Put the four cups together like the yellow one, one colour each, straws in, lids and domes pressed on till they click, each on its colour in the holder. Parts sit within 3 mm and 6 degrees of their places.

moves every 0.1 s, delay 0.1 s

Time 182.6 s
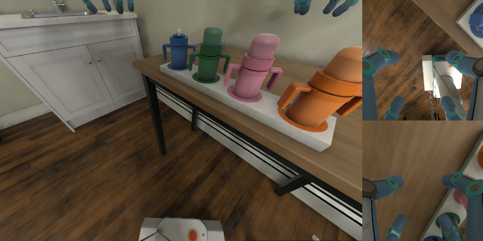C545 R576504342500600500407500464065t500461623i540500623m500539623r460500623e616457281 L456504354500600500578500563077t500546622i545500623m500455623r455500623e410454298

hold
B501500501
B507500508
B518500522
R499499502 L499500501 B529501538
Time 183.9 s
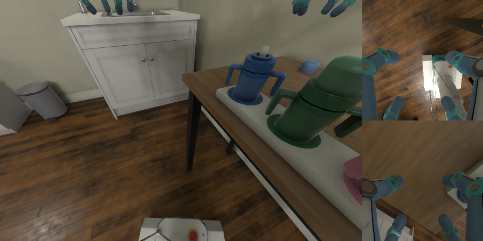C545 R575505342500600500407500464065t500461623i540500623m500539623r460500623e614456285 L456504353500600499578501563077t500546622i545500623m500455623r455500623e408454298

R502497496 L501497498 B524516504
B511517490
hold
L502496496
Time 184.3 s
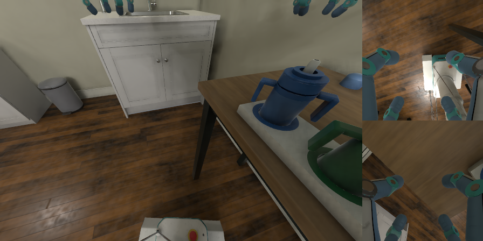C545 R576504342500600499407500464065t500461623i540500623m500539623r460500623e617456279 L456504354500600499578500563077t500546622i545500623m500455623r455500623e410454299

hold
hold
hold
hold
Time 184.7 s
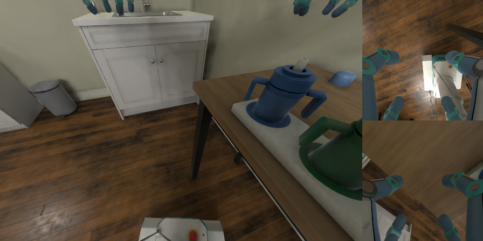C545 R576504342500600500407500464065t500461623i540500623m500539623r460500623e616456281 L456504354500600499578500563077t500546622i545500623m500455623r455500623e410454298

hold
hold
hold
R508503499500504500500t500497500i502500500m500503500r497500500 B500500500
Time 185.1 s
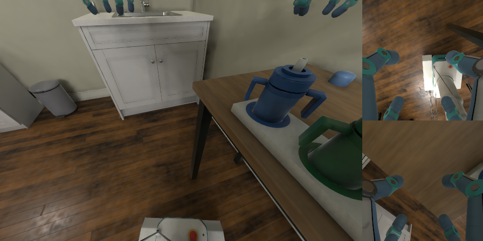C545 R576504342500600500407500464065t500461623i540500623m500539623r460500623e616456281 L456504354500600500578500563077t500546622i545500623m500455623r455500623e410454298

R518508499500508500500t500495500i504500500m500505500r495500500
R529516502500510500500
R536518500501510500500r497500500 L499498497
R540520500501509500500
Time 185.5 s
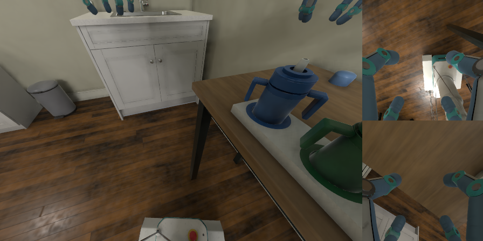C545 R585510342500600500403500475074t500457623i543500623m500543623r456500623e621459277 L456504354500600499578501563077t500546622i545500623m500455623r455500623e409454298

R541523503500509500500i501500500
R541523503500509500500 L500499500
R541522501500509500500
R543521500500510500500e506506493
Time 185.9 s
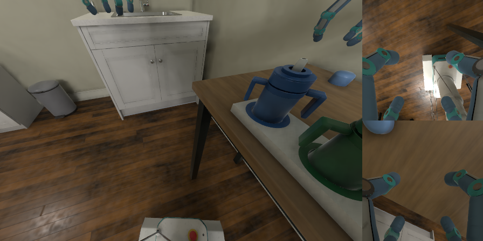C545 R604520344499600500401499489075t500456623i544500623m500544623r456500623e625464273 L456504353500600499578501563077t500546622i545500623m500455623r455500623e409454298

R543522500500510499500e504506495 L501498499
R542522500501510499500e504511497
R538521500501510500500 L501500500
R530515500500509500500
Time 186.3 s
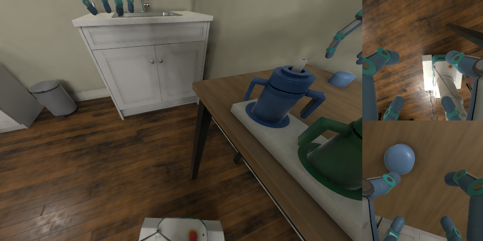C545 R622531344500600500400500504075t500456623i544500623m500544623r456500623e627468271 L456504354500600499578501563077t500546622i545500623m500455623r455500623e409454298

R520509500500508500500
R509504500500506500500
hold
R500498499
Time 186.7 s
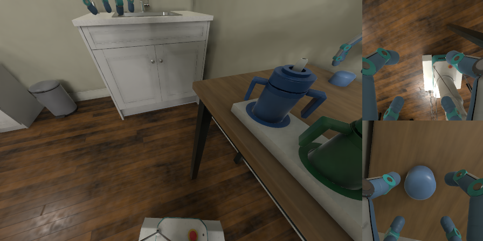C545 R630535344500600500401500515075t500456623i544500623m500544623r456500623e626470272 L456504354500600500578500563077t500546622i545500623m500455623r455500623e410454298

hold
Rt500504500i496500500m500496500r504500500
R502500499t500505500i495500500m500495500r505500500
R504502498m500495500
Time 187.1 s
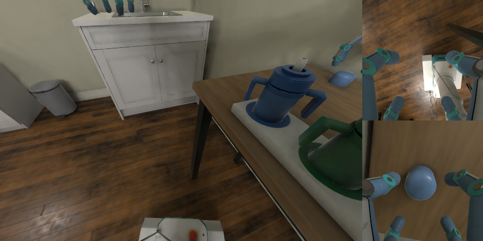C545 R630535344500600500401500515072t500458623i542500623m500543623r457500623e626470272 L456504354500600500578500563077t500546622i545500623m500455623r455500623e410454298

R504504497501500499500t500505500i495500500m500495500r505500500 L500498499
R503506497t500504500i495500500m500495500r505500500
R502510498t500504500i494500500m500495500r505500500
R500512499t500504500i494500500m500495500r505500500
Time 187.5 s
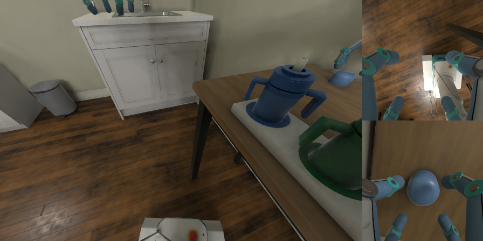C545 R632538344501600501401501515061t500463623i537500624m500537623r463500623e626472272 L456504354500600500578500563077t500546622i545500623m500455623r455500623e410454298

R500512499t500504500i494500500m500495500r505500500
R500511499t500504500i494500500m500495500r505500500
R500508499t500504500i494500500m500495500r506500500
R500505500t500504500i494500500m500495500r506500500
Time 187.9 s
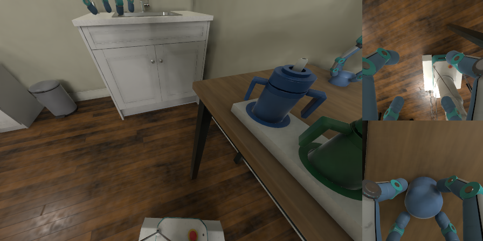C545 R632544343501600500401500515051t500468623i530500624m500532623r468500623e625475272 L456504354500600500578500563077t500546622i545500623m500455623r455500623e410454298

Rt500504501i494500500m500495500r506500500
Rt500504500i499500499m500498500r500500499
Rt500504499i491500497m500493498r509500497
Rt500514494i476500489m500478491r524500490
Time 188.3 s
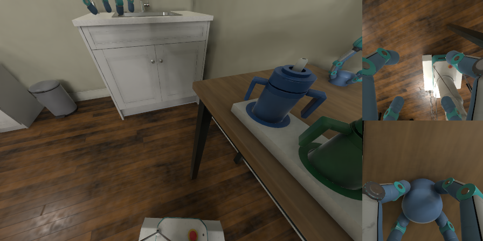C545 R632544344501600501401501515045t500471624i528500624m500529624r470500624e625475272 L456504354500600500578500563077t500546622i545500623m500455623r455500623e410454298

Rt500523488i465500480m500466481r536500481
Rt500525486i462500476m500463478r538500477
R499494499i463500477r537500478
R499487498t500524488i464500478
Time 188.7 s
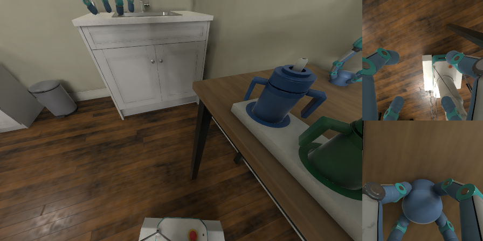C545 R632545343501600500401501515040t500473622i525500622m500527622r473500622e625475272 L456504354500600500578500563077t500546622i545500623m500455623r455500623e410454298

R492479495500500500500
R480472489m500465479
R470470483e514478486
R463471478
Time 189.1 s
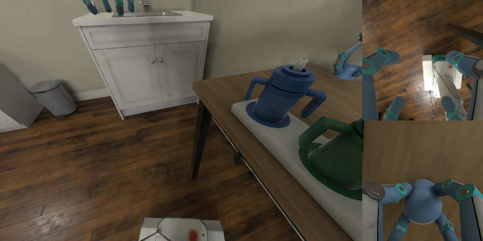C545 R626535341501600501401501515040t500474622i525500622m500527622r473500622e630468267 L456504354500600499578501563077t500546622i545500623m500455623r455500623e410454298

R458474476499500500500
R456476476
R455477477
R456478476
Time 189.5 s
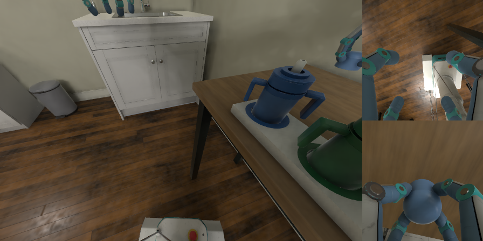C545 R607525331501600500401501515040t500474622i525500622m500527622r473500622e634462263 L456505354500600499578501563077t500546622i545500623m500455623r455500623e410455298

R455480475
R455481476
R455482476
R454483475499499500500e492492510
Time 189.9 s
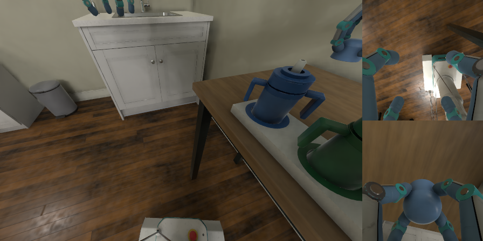C545 R587517320501600501401501515040t500474622i525500622m500527622r473500622e633459264 L456505354500600500578501563077t500546622i545500623m500455623r455500623e410455298

R454483475e489490513
R454484475e488494515
R454486475
R453489475
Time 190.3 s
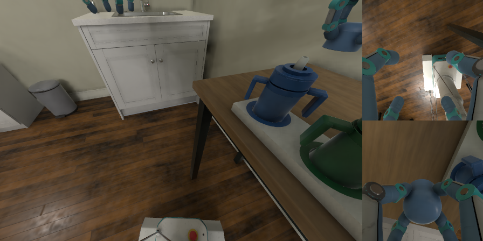C545 R567509309501600500401501514040t500474622i525500622m500527622r473500622e627455271 L456504354500600500578500563077t500546622i545500623m500455623r455500623e410454298

R456494476
R462499480
R473506485
R486513492 L500498499
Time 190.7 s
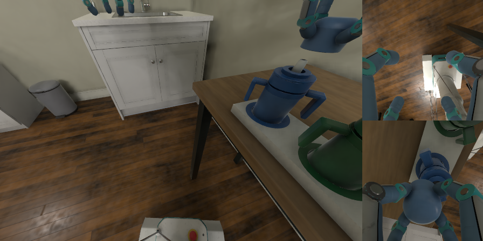C545 R549508300501600500401501514040t500474622i525500622m500527622r473500622e618457279 L456504354500600500578501563077t500546622i545500623m500455623r455500623e410455298

R495512497
R499506499
hold
hold
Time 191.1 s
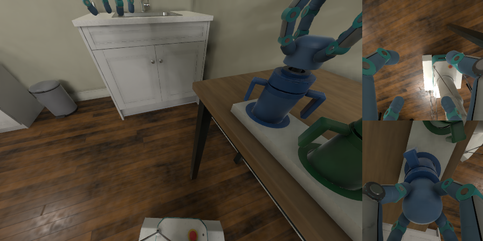C545 R547513299500600500401500514041t500473622i526500623m500527622r472500623e617459280 L456504354500600500578500563077t500546622i545500623m500455623r455500623e410454298

hold
R499500502495500497500
R498503503491500493500
R497504502493500494500
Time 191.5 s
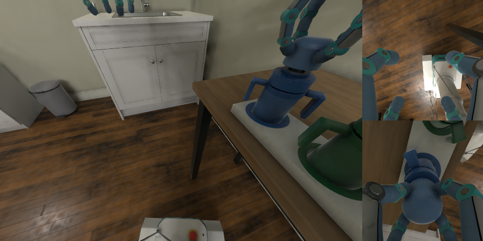C545 R546513299504600495401504514041t500473622i526500623m500527622r472500623e613459283 L456504354500600500578500563077t500546622i545500623m500455623r455500623e410455298

R499503500497500498500
R502502498
R502501497500500500500
R501500497
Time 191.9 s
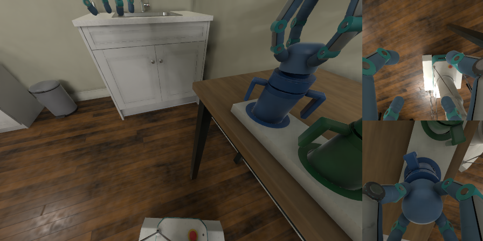C545 R546515299507599490401508513041t500473622i526500623m500527622r472500623e612460284 L456504354500600500578500563077t500546622i545500623m500455623r455500623e410455298

R501499497502500501500
R502500497506500504500
R502501497509500507500
R501500498506500505500
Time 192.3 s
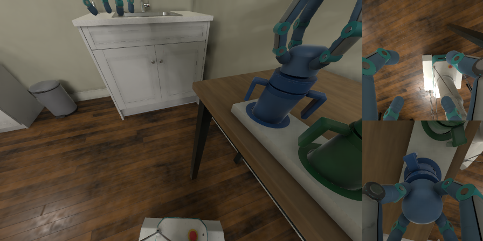C545 R547516299503600496401504514041t500473622i526500623m500527622r472500623e617461281 L456504354500600500578500563077t500546622i545500623m500455623r455500623e410455298

hold
hold
hold
hold
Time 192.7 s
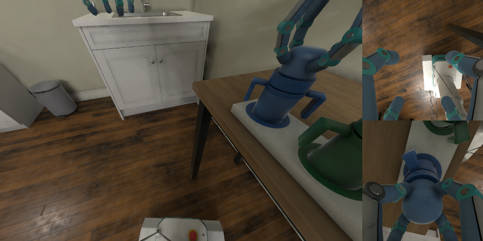C545 R547516299500600499401500514041t500473622i526500623m500527622r472500623e617461280 L456504354500600500578500563077t500546622i545500623m500455623r455500623e410454298

R500503499
R499507500i464501478r537501479
R500509500i464501478r536501479
R500511500i464501478r536501479
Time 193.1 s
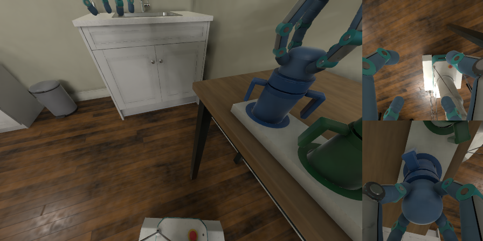C545 R547517299500600500401500514041t500473622i526500623m500527622r472500623e617461281 L456504354500600500578500563077t500546622i545500623m500455623r455500623e410455299

R500511499
R501510499
R501506499
R501501499e500498500
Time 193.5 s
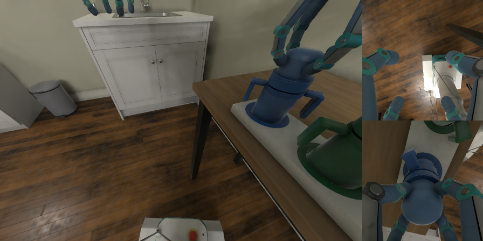C545 R547517299500600500401500514041t500473622i526500623m500527622r472500622e617461281 L456504354500600500578500563077t500546622i545500623m500455623r455500623e410455299

R500497499e500494500
R500495499e500495500
R500495499e499497500
R500496499
